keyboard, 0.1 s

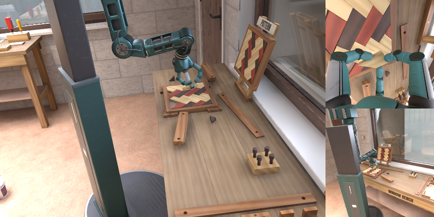R 88 588 1269, 35 94 -1, 77 -29 -57, 33, tips 0 -27 137, 18 10 136, -24 14 137. Base. Camera 1479, -5 48 88, 100 10 0

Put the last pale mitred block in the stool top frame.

> a12 f1 s5 i2 e7 j3 x15
